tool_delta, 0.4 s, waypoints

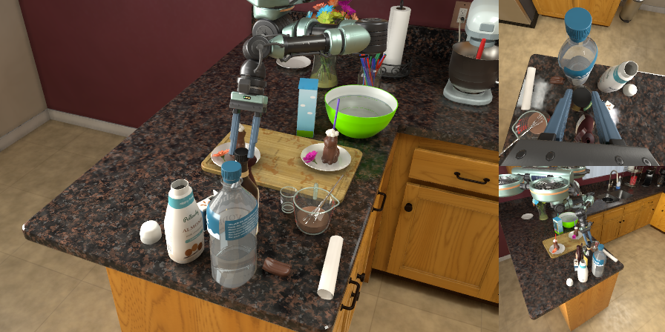R -19 631 971, -15 88 -46, -95 0 31, 35. Camera 921, 0 57 82, 100 0 0

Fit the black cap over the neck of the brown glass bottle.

R498500504500500500494
